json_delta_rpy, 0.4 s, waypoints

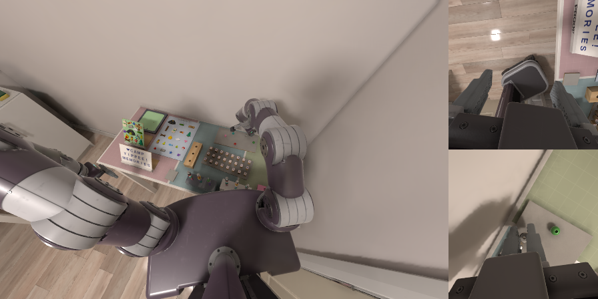R 551 -266 46, 10 -35 -93, -97 -26 -1, 14. L 263 445 235, 0 1 -100, 74 -68 0, 94. Base. Camera 9 -9 853, 49 -8 -87, -15 -99 0

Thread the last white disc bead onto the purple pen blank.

{"right": {"position": {"x": -19.7, "y": 19.5, "z": 92.3}, "rotation": {"roll": 0.1, "pitch": 0.3, "yaw": -0.4}, "grip": 0.00}, "left": {"position": {"x": -0.2, "y": 0.0, "z": -0.1}}, "base": {"forward": 0.2, "left": 0.0, "turn_left": 0.0}}
